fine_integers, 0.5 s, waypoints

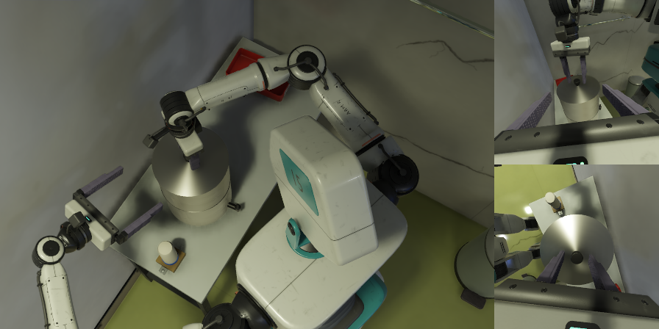R 476 9 325, -1 0 -100, 97 -23 -1, 60. L 461 175 400, 8 -92 -37, -100 -9 0, 128. Base. Camera -65 289 1696, 28 -25 -93, -68 -73 -1
47598,866,32513,-24551,-19526,61,5999,46076,17517,39978,15593,-14326,10568,12800,0,0,0

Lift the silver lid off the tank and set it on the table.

47602,879,31677,-24627,-19552,13,0,46075,17500,39985,15594,-14324,10569,12800,-6,-3,1
